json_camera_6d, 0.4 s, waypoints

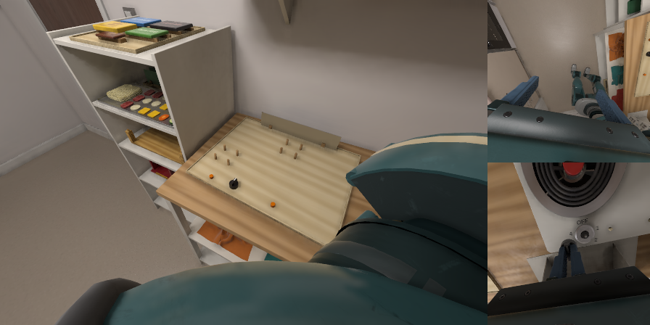R 704 147 436, -1 69 72, 88 35 -32, 9. L -413 50 50, 0 70 72, 83 -40 39, 110. Base. Head -34 46. Camera 564, 0 -70 -72
{"right": {"position": [0.704, 0.147, 0.436], "rotation": [0.475, -0.635, 0.610, 0.880, 0.346, -0.325], "gripper": 0.009}, "left": {"position": [-0.413, 0.050, 0.050], "rotation": [-0.564, -0.591, 0.577, 0.826, -0.404, 0.394], "gripper": 0.110}, "base": [0.000, 0.000, 0.000], "head": [-0.599, 0.797]}

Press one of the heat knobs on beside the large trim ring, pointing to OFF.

{"right": {"position": [0.741, 0.163, 0.429], "rotation": [0.475, -0.636, 0.609, 0.880, 0.340, -0.331], "gripper": 0.000}, "left": {"position": [-0.413, 0.050, 0.051], "rotation": [-0.564, -0.591, 0.577, 0.826, -0.403, 0.394], "gripper": 0.110}, "base": [0.000, 0.000, 0.000], "head": [-0.598, 0.797]}
